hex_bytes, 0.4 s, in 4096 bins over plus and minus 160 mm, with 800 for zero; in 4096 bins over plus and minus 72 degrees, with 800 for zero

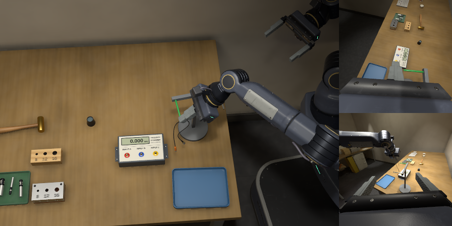R 368 1231 929, -79 22 -57, -59 -1 81, 110. L 54 1324 709, -65 74 -17, -24 0 97, 0. Camera 2423, 1 88 48, 100 -1 0

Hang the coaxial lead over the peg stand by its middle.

8017FC8018008008000007E58E6819800800800FFF
